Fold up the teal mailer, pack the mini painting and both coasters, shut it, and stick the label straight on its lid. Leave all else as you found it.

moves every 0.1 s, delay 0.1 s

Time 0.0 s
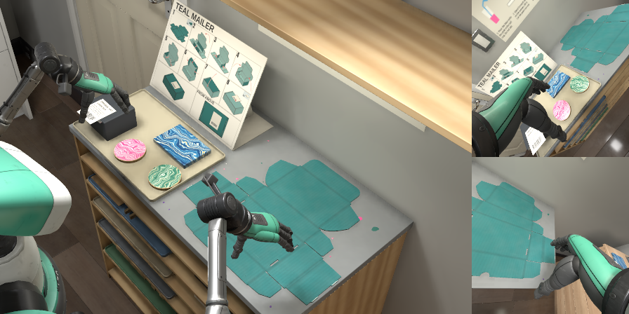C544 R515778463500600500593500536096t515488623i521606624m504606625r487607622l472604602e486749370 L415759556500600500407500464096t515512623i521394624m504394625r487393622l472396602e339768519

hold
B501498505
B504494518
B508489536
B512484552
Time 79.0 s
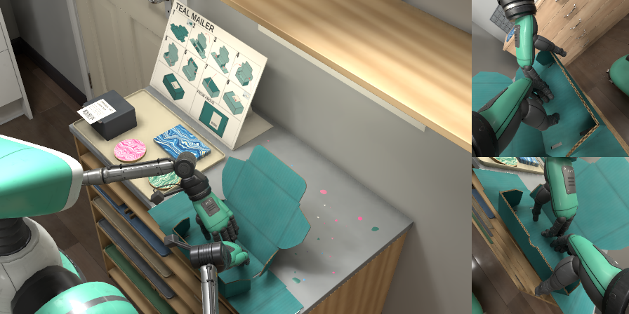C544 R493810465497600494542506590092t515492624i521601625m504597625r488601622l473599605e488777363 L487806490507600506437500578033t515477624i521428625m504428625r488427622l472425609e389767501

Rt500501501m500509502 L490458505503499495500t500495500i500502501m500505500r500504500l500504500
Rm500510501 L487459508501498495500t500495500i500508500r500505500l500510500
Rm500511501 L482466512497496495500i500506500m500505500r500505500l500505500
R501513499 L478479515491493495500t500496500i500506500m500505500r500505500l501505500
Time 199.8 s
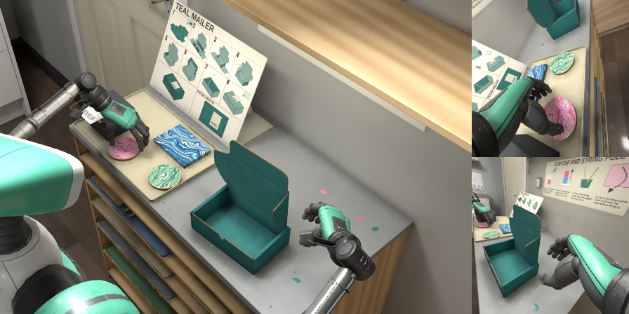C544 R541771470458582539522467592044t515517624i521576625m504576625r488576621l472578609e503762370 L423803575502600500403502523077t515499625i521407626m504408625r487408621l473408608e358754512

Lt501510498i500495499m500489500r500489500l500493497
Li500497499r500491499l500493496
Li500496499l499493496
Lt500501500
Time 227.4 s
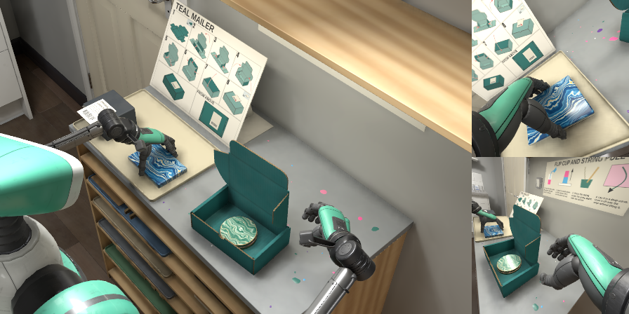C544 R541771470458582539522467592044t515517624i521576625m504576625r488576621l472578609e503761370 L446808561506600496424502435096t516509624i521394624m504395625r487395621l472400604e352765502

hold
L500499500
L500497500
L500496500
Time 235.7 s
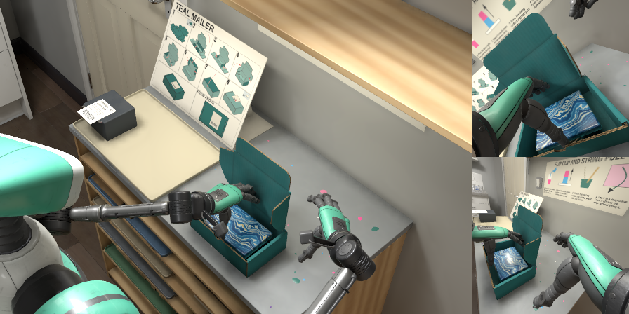C544 R541771470458582539522467592096t514476616i521618617m504619618r488618614l473610599e503762370 L504791498529593520435535433096t516520620i521393624m504392625r487393621l472400604e392778486

R491503497497506495500 L495470494503500498500t499497502m500501500e502496506
R483505494494511491500l499504497 L489464493501501498500t499489505i500508502m500504500r500505501l500497499
R477506492493514489500l499504496 L480472501498507498500t499483505i500514502m500510501r500510501l500501501
R476506492493514488500 L472485512495513497500t500485502i500516501m500513500r500513501l500505503
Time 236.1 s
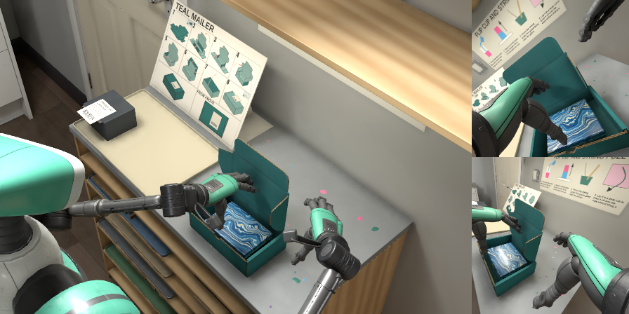C544 R537772468469587538529470591096t515476615i521618617m504619618r488619614l472613596e501764364 L501779496533592523435540435096t515513623i521397625m504394625r487395621l472398604e392777487

R475507494493514488500 L468493519493516497500t500489501i500512500m500513500r500512500l500507503
R476507495493514488500 L468494521492517497500t500489500i500511500m500512500r500511500l500509504
R477507494493514488500 L468493520493517496500t500488500i500512500m500512500r500511500l500508503
R478507493493514488500 L469493520493517496500t500489500i500511500m500512500r500512500l500511502
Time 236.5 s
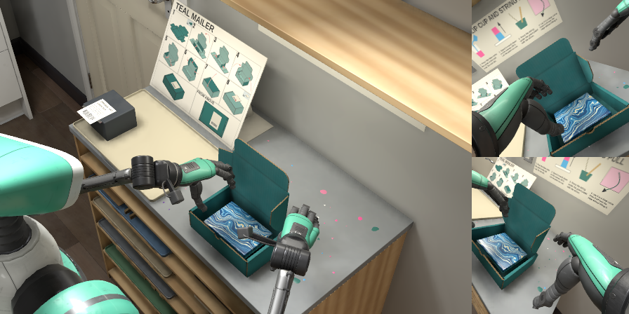C544 R528776465492594533542473586096t515476615i521618617m504619618r488619614l472613596e498766353 L489775502540591506423537447069t515497625i521414626m504410625r487411622l472407608e375774496

R477507493493514488500 L471494524491516497500t500490500i500504500m500512500r500511500l500513501
R477508494493514488500 L473495531489515498500t500497500i500503500m500505500r500505500l500504500e458464523
R478508497494514488500 L476496541488513498500t500497500m500504500r500503500l500504500
R479507503496513489500 L479496548487512499500t500497500
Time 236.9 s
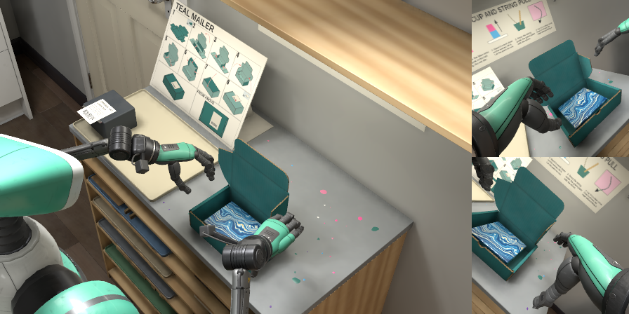C544 R520779461515596524554472579096t515476615i521618617m504619618r488619614l472613596e494769351 L477773511542589486415534461049t515487625i521422626m504422625r487422622l473418609e355764504

R478505515503510489500 L483496551487511499500t500496500
R478502527510507489500 L489495550488510498500i500503500
R477501534515504489500 L501495548492508497500t501489498i500507499m500504499
R478501537516503489500 L514496546495506497500t500499500i500500499m501500500
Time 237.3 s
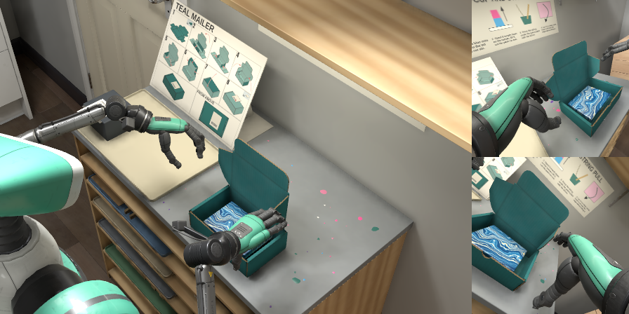C544 R511780469532590528559458569096t515476615i521618617m504619618r488619614l472613596e487776358 L471772531540585465410530469044t515483625i521425625m504424625r487423622l473421610e352755510

R481501536516500490500 L526497543498504497500i500498500
R486501535515497490500 L533498539500502498500m500498501
R492501533513491491500 L538500535501501499500
R497501532512487492500 L538500530
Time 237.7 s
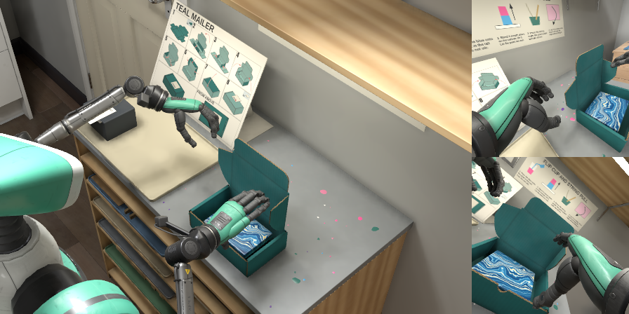C544 R504780484543577547551436558096t515476615i521618617m504619618r488619614l472613596e478783365 L482770548541582460409533474043t515482624i521424625m504424625r487423622l473421610e371755512

R501501530511485493500e509496504 L526500518
R502501528510485493500
R501500518507490495500 L500501502
R500499507
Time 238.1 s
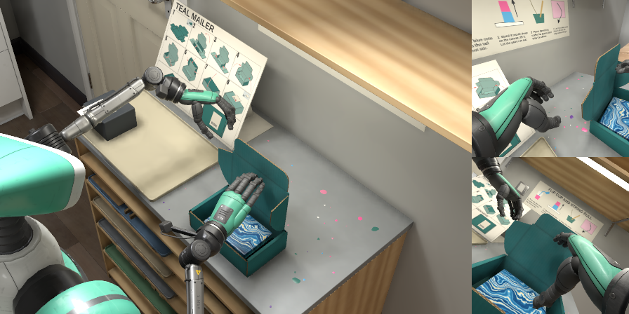C544 R504780497539565565532424556096t515476615i521618617m504619618r488619614l472613596e480782368 L491770555541582461409533474043t515482625i521424625m504423626r487423622l473421610e387750513

L499500500
hold
hold
hold
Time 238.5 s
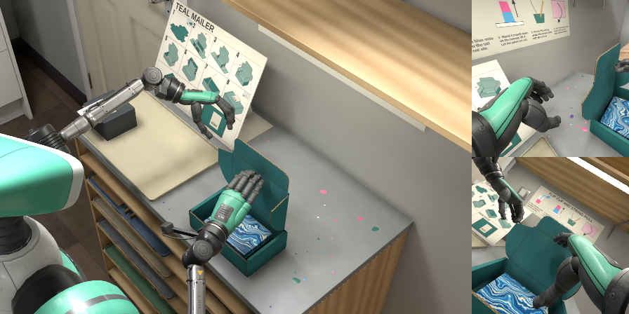C544 R504780498538563567531423555096t515476615i521618617m504619618r488619614l472614595e480782368 L490770555541582461409533474043t515482625i521424625m504423626r487423622l473421610e387751513

R501500499
hold
hold
hold
R501509501502504499500
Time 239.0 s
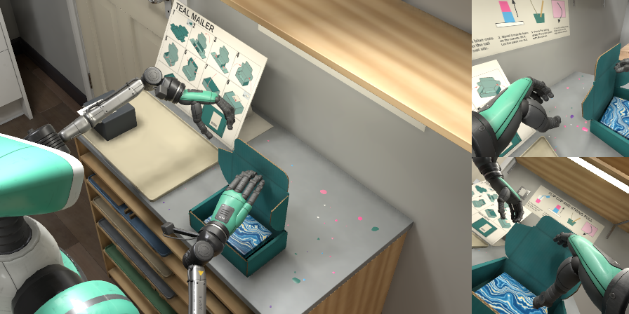C544 R504780498538563567531423555096t515476615i521618617m504619618r488619614l472614595e480782368 L490770555541582461409533474043t515482625i521424625m504423626r487423622l473421610e387751513

R502519502503507498500 L502500498
R502522503503505498500 L513501488500502500500
R504518503502502498500 L525502476500504500500
R503515502 L533502469500505500500
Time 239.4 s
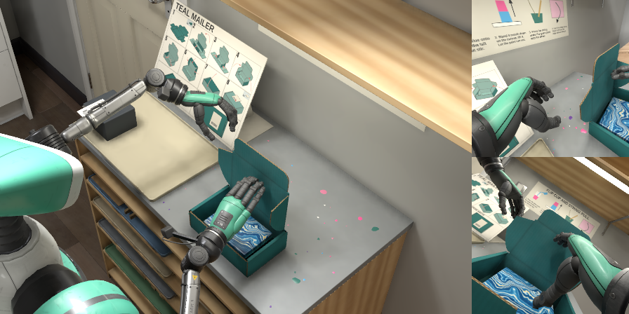C544 R505786499544560567533420551096t515476615i521618617m504619618r488619614l472614595e472786370 L493770552541582460409533475043t515482625i521424625m504423626r487423622l473421610e388751513

R502513501 L532503470500504500500
R502509502498501502500 L519502476500503500500
R503509503494500504500t501499500 L504501483
R503508504495500503500t502497499 L492501487
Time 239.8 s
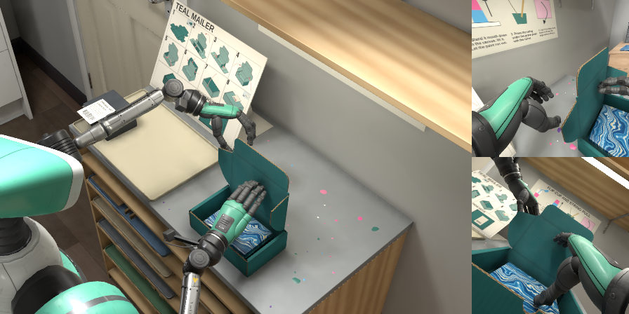C544 R506790499544562565534421552096t514478616i521618617m504619618r488619614l472614595e469786371 L503771540538582458408533480043t515482625i521424625m504423626r487423622l473421610e395751510

Rt502495499 L487501486
Rt501494498 L484501484499499500500
Rt502494498r500500501 L485501482497499500500e472510501
Rt502493497 L488501483495497499500t501503500e476508500
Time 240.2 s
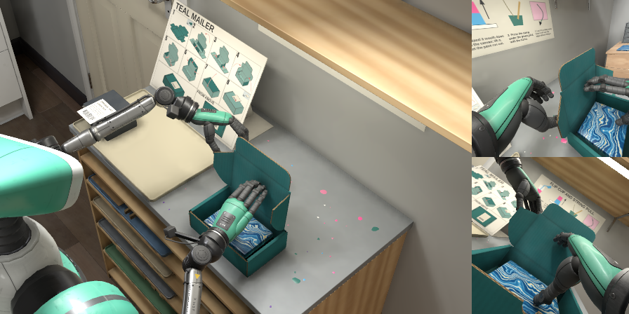C544 R506790500542565563536424554096t515479618i521618617m504619618r488619614l472614595e472785371 L498771534539582459408533479041t514480624i521424625m504423626r487423622l473421610e387756510

Rt502492496 L493502483493496499500
L498502484492495498500t503505500
Rt502492495 L502503485491495498500t503500500i500503500m500503500r500503500l500501500
Rt502491495 L506503486488494499500t503493499m500502499r500506500l500507500
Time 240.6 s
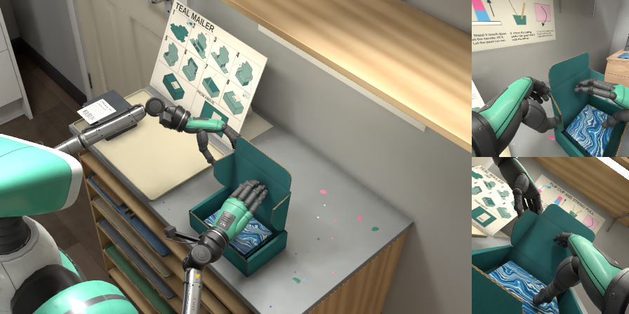C544 R506790500543565563535424554096t515478618i521618617m504619618r488619615l472614595e472785372 L495772528544577454410533470044t513482624i520422625m504424626r487423622l473421610e379760509

Rt502491494r500501499 L509503487485492499500t504478496i500513498m500506498
Rt502491494r499502499 L510503489484492498500t505464489i500521495m500508497
Rt502491494 L511503491484492498500t506461485i500525494m500510497
Rt503491494 L511504492486493499500i501522494
